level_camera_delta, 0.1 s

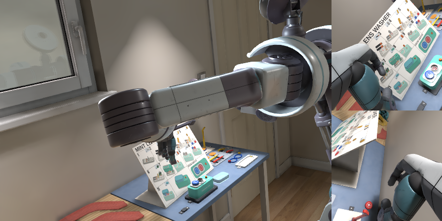R 26 551 1733, -7 100 4, -84 -3 -54, 22, tips 24 29 133, 25 88 136, 9 54 93. L -59 521 1199, 0 100 -1, 35 -1 -94, 20, tips 24 -30 133, 25 -86 135, 9 -54 93. Base. Camera 740, -3 24 97, 99 14 0

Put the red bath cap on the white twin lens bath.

R472510500501495502499t500500500i500500500m500500500 L500500500500500500499t500500500m500500499 B500500500
